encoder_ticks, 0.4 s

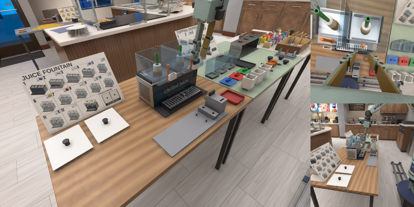R joints 39 31 94 2 48 -15, 682 -512 265, 13 -6 -99, -43 -90 0, 52. Torso joints 23. Base. Camera 518 269 558, 39 -69 -61, -89 -45 -6
2490,2395,3116,2074,2591,1877,52,23,0,0,2048

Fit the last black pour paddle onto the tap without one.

2492,2369,3090,2076,2648,1875,55,23,0,0,2048
